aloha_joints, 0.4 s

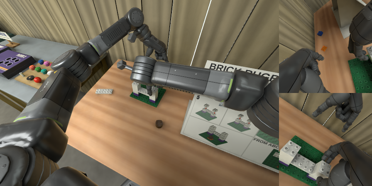R joints 100 -12 -93 81 54 -90 98, 490 182 88, 1 3 -100, 100 -6 1, 41, tips 15 19 124, 23 75 125, 6 74 125, -10 41 66, -21 39 59. L joints 91 39 -66 63 105 -81 -53, 620 221 132, 0 0 -100, -26 97 0, 72, tips 15 12 123, 16 -106 124, 6 -43 74, -10 -40 66, -21 -39 59. Torso joints 183. Base. Camera 149 42 500, 54 35 -76, 46 -88 -8
[1.595, 0.674, -1.160, 1.101, 1.831, -1.409, -0.917, 0.75, 0.015, 0.012, 0.123, 0.016, -0.106, 0.124, 0.006, -0.043, 0.074, -0.010, -0.040, 0.066, -0.021, -0.039, 0.059, 1.750, -0.203, -1.619, 1.414, 0.939, -1.573, 1.705, 0.42, 0.015, 0.019, 0.124, 0.023, 0.075, 0.125, 0.006, 0.074, 0.125, -0.010, 0.041, 0.066, -0.021, 0.039, 0.059, 0.183, 0.000, 0.000, 0.000]

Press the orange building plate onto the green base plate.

[1.591, 0.646, -1.163, 1.086, 1.819, -1.391, -0.902, 0.54, 0.015, -0.004, 0.123, 0.015, -0.094, 0.125, 0.006, -0.043, 0.074, -0.010, -0.040, 0.066, -0.021, -0.039, 0.059, 1.808, -0.136, -1.541, 1.585, 0.994, -1.690, 1.750, 0.51, 0.015, 0.015, 0.124, 0.023, 0.079, 0.125, 0.006, 0.079, 0.125, -0.010, 0.041, 0.066, -0.021, 0.039, 0.059, 0.183, 0.000, 0.000, 0.000]
